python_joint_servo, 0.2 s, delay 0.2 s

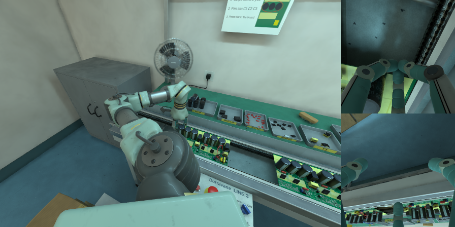R joints 104 25 -117 117 -127 62 168, 472 -24 127, 32 22 -92, -13 97 19, 100, tips 0 -58 147, 50 29 147, -50 29 147. L joints 112 126 -108 113 -142 117 54, 118 630 76, 0 0 -100, -25 97 0, 0, tips 0 8 146, 7 -4 146, -6 -3 145. Torso joints 287. Base. Head 84 38. Camera 12 109 606, 9 77 -63, 99 -10 1
right.servo_j([1.812, 0.436, -2.046, 2.049, -2.220, 1.086, 2.940])
right.gripper.move(0.100)
right.move_thumb(0.000, -0.058, 0.147)
right.move_index(0.050, 0.029, 0.147)
right.move_middle(-0.050, 0.029, 0.147)
left.servo_j([1.951, 2.199, -1.885, 1.976, -2.485, 2.050, 0.934])
left.gripper.move(0.000)
left.move_thumb(0.000, 0.008, 0.146)
left.move_index(0.007, -0.004, 0.146)
left.move_middle(-0.006, -0.003, 0.145)
torso.move(0.287)
base.move(0.000, 0.000, 0.000)
head.move(1.466, 0.663)

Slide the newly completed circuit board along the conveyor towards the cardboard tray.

right.servo_j([1.812, 0.436, -2.046, 2.048, -2.220, 1.086, 2.939])
right.gripper.move(0.101)
right.move_index(0.051, 0.028, 0.147)
left.servo_j([1.967, 2.176, -1.908, 1.991, -2.487, 2.051, 0.974])
left.move_thumb(0.000, 0.005, 0.144)
left.move_index(0.003, -0.002, 0.144)
left.move_middle(-0.004, -0.005, 0.144)
head.move(1.464, 0.663)
